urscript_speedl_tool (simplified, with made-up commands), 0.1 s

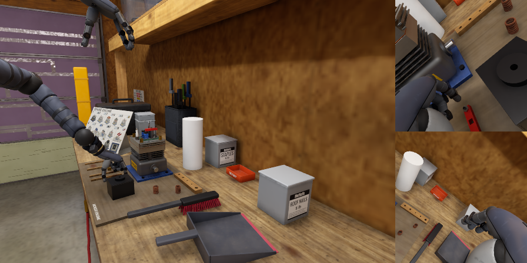R -256 -92 683, 0 100 0, 85 0 53, 96, tips 15 -12 123, 21 106 124, 4 106 125, -13 107 122, -28 104 102. L -367 436 947, 0 100 0, -85 0 -53, 48, tips 15 -4 124, 15 -90 126, 6 -43 74, -10 -40 66, -21 -39 59. Base. Camera 482, 0 23 97, 100 -1 0

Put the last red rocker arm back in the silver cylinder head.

right: speedl(in_tool([0.000, 0.000, 0.000, 0.00, 0.00, 0.00]), a=5)
right: rq_move(0)
right: set_thumb([0.000, 0.000, 0.000])
right: set_index([0.000, 0.000, 0.000])
right: set_middle([0.000, 0.000, 0.000])
right: set_ring([0.000, 0.000, 0.000])
right: set_little([0.000, 0.000, 0.000])
left: speedl(in_tool([-0.003, 0.002, 0.065, 0.00, 0.00, 0.00]), a=5)
left: rq_move(125)
left: set_thumb([0.000, 0.000, 0.000])
left: set_index([0.000, 0.000, 0.000])
left: set_middle([0.000, 0.000, 0.000])
left: set_ring([0.000, 0.000, 0.000])
left: set_little([0.000, 0.000, 0.000])
set_base([0.000, 0.000, 0.00])
